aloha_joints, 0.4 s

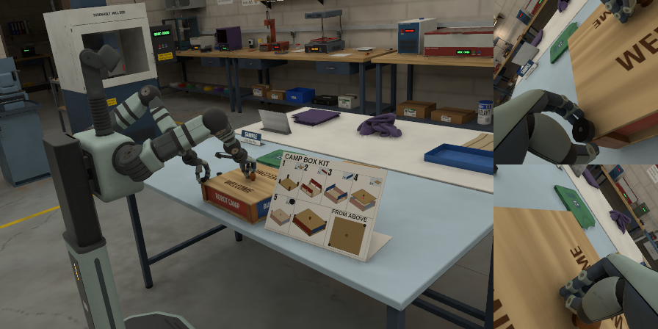R joints 118 30 46 99 33 11 -38, 580 -140 905, 2 2 -100, 96 26 3, 0, tips 10 36 101, 20 39 104, 3 41 104, -9 35 50. L joints 125 -13 59 110 72 4 49, 433 -7 907, 0 1 -100, -93 -36 0, 36, tips 12 -15 104, 20 -64 105, 5 -64 105, -8 -34 55. Torso joints 706. Base. Camera -476 -1592 1613, 55 76 -34, 78 -61 -10
[2.182, -0.228, 1.029, 1.926, 1.251, 0.065, 0.855, 0.45, 0.012, -0.015, 0.104, 0.020, -0.064, 0.105, 0.005, -0.064, 0.105, -0.008, -0.034, 0.055, 2.056, 0.522, 0.805, 1.737, 0.581, 0.198, -0.658, 0.00, 0.010, 0.036, 0.101, 0.020, 0.039, 0.104, 0.003, 0.041, 0.104, -0.009, 0.035, 0.050, 0.706, 0.000, 0.000, 0.000]

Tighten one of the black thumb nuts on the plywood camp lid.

[2.181, -0.228, 1.029, 1.923, 1.250, 0.065, 0.853, 0.30, 0.012, -0.020, 0.104, 0.020, -0.055, 0.105, 0.005, -0.057, 0.105, -0.008, -0.034, 0.055, 2.048, 0.522, 0.802, 1.734, 0.577, 0.198, -0.661, 0.00, 0.009, 0.036, 0.101, 0.020, 0.039, 0.105, 0.003, 0.044, 0.106, -0.009, 0.035, 0.050, 0.706, 0.000, 0.000, 0.000]
